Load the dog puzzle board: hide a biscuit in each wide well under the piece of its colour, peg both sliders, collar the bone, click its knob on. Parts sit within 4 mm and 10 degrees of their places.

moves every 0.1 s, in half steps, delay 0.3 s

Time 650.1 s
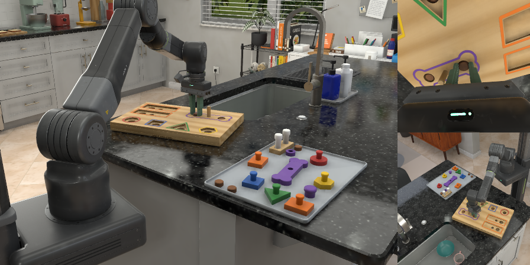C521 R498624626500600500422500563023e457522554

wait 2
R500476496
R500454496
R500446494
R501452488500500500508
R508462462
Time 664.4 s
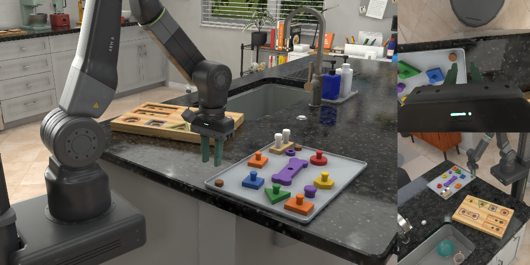C521 R511620504499600500422499563030e460484492

hold
hold
hold
hold
hold
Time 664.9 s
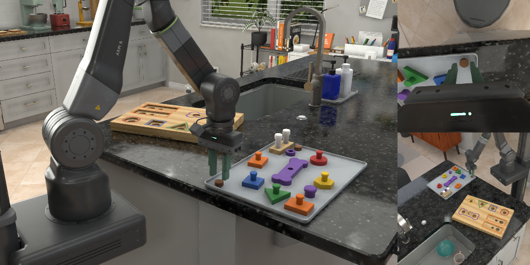C521 R514626499499600500422500563030e469487493

R498500502
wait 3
R498506500
R498512500
R498516500
R498516498
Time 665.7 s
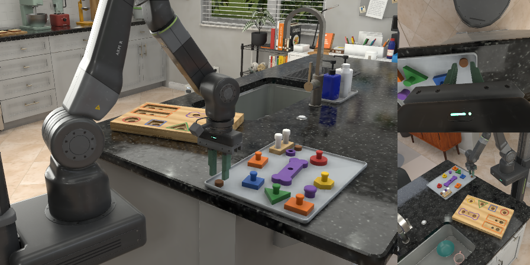C521 R514626500500600500422500563030e469487493

R500512498
R498506500
R498502500
hold
R498500498500500500490
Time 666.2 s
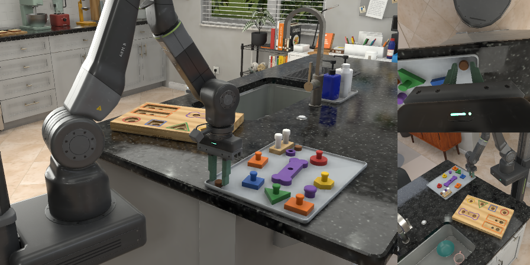C521 R514630500500600500422500563030e472489495

hold
hold
hold
R500498500
R500492500
R498486500500500500496
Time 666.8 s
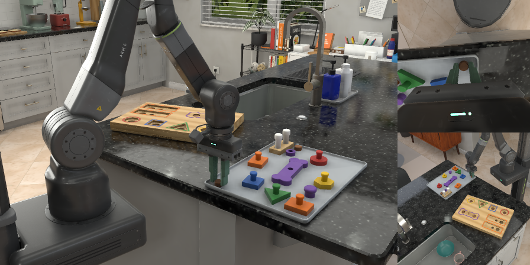C521 R514630500499600500422500563023e473489495

R498478500
R498474500
R498476498
R500482498
R500490500
hold
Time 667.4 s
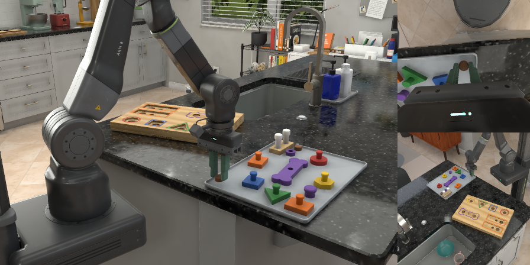C521 R514626500499600500422500563023e469487493

hold
hold
R493486510
R485472525
R473468550
R462476572502498500500
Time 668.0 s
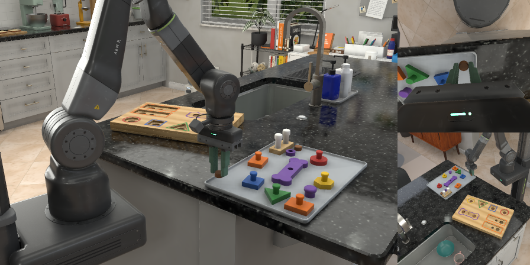C521 R514623500499600500422500563023e467486492

R453484587502496500500
R451490591500496500500
R451494593
R451498593502498500500
R451500595502496502500
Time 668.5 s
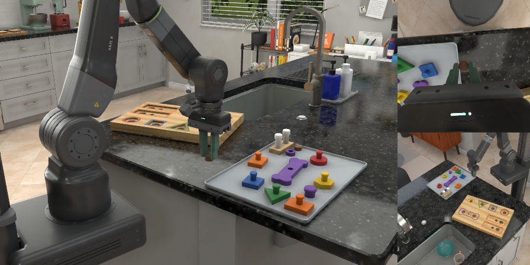C521 R507617515500600500421500562023e457483494

R451500595502496502500
R451500593
R449500593500496500500
R451500593
R453500593502496502500
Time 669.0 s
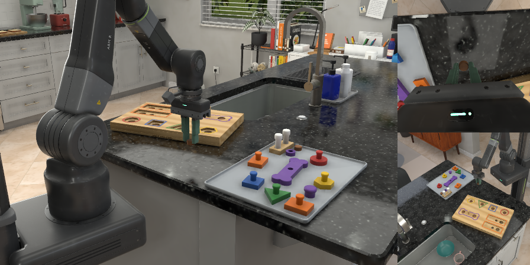C521 R494616541500600500419500559023e451485504

R453500593
R451500591502498500500
R451500591500498500500
R451498591500496500500
R453498591
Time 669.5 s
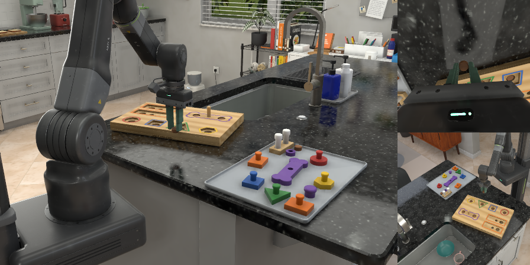C521 R482616565500600500418500557023e446489517

R453498591502498502500
R453500591502496502500
R453500591
R451498591502498500500
R451500591502496500500
